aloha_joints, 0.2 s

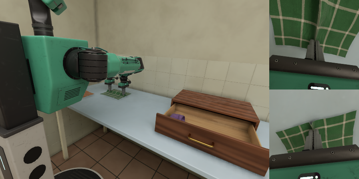R joints 86 5 -113 51 -78 70 -30, 736 -29 26, 0 0 -100, -97 26 0, 2. L joints 79 17 -94 51 86 -77 -62, 767 158 26, 0 0 -100, -99 11 0, 2. Torso joints 633. Base. Camera -326 -606 462, 87 38 -31, 41 -91 4
[1.380, 0.293, -1.641, 0.881, 1.507, -1.349, -1.082, 0.02, 1.509, 0.080, -1.965, 0.890, -1.362, 1.216, -0.526, 0.01, 0.633, 0.000, 0.000, 0.000]

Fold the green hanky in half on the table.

[1.383, 0.295, -1.639, 0.885, 1.508, -1.354, -1.081, 0.00, 1.512, 0.083, -1.964, 0.894, -1.360, 1.219, -0.526, 0.00, 0.634, 0.000, 0.000, 0.000]
